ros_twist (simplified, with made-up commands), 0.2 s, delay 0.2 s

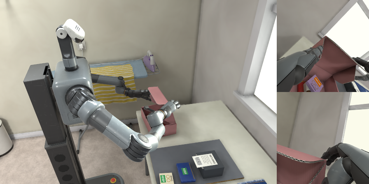R 575 15 221, 36 62 -70, 82 15 55, 70, tips 17 3 124, 27 89 125, 6 90 125, -16 90 121. L 449 212 179, 14 -97 -18, -98 -16 9, 29, tips 59 -103 74, 33 -143 95, 6 -153 101, -22 -142 100. Base. Camera 159 -996 1034, 18 83 -53, 97 -24 -5

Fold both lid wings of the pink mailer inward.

right_twist: {linear: {x: 0.000, y: 0.000, z: 0.000}, angular: {x: 0.00, y: 0.00, z: 0.00}}
right_gripper: {position: 0.068}
right_thumb: {thumb_x: 0.002, thumb_y: 0.005, thumb_z: -0.002}
right_index: {index_x: 0.000, index_y: 0.000, index_z: 0.000}
right_middle: {middle_x: 0.000, middle_y: 0.000, middle_z: 0.000}
right_ring: {ring_x: 0.000, ring_y: 0.000, ring_z: 0.000}
left_twist: {linear: {x: 0.000, y: 0.000, z: 0.000}, angular: {x: 0.00, y: 0.00, z: 0.00}}
left_gripper: {position: 0.025}
left_thumb: {thumb_x: 0.000, thumb_y: 0.000, thumb_z: 0.000}
left_index: {index_x: -0.001, index_y: 0.006, index_z: 0.005}
left_middle: {middle_x: 0.000, middle_y: -0.010, middle_z: -0.014}
left_ring: {ring_x: 0.000, ring_y: 0.000, ring_z: 0.000}
cmd_vel: {linear: {x: 0.000, y: 0.000}, angular: {z: 0.00}}
